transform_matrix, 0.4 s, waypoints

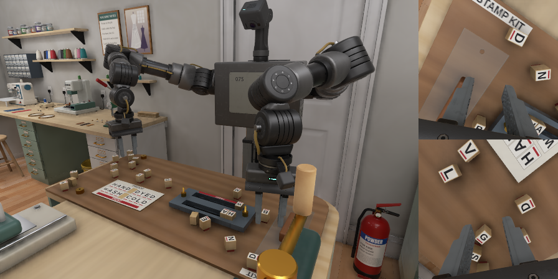R 458 -391 97, 0 1 -100, 84 -54 0, 36. L 660 181 90, 3 -2 -100, 20 -98 2, 36. Base. Camera 1159 269 433, -86 -40 -30, -41 91 -2
right matrix: 0.536 0.844 0.005 0.458 0.844 -0.536 0.006 -0.391 0.008 0.000 -1.000 0.097; gripper: 0.036
left matrix: 0.980 0.197 0.033 0.660 0.198 -0.980 -0.016 0.181 0.029 0.022 -0.999 0.090; gripper: 0.036
base: 0.000 0.000 0.000

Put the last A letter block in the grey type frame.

right matrix: 0.608 0.794 -0.005 0.396 0.794 -0.608 0.002 -0.522 -0.001 -0.005 -1.000 0.070
left matrix: 0.848 0.528 0.048 0.698 0.529 -0.848 -0.017 0.204 0.031 0.040 -0.999 0.087
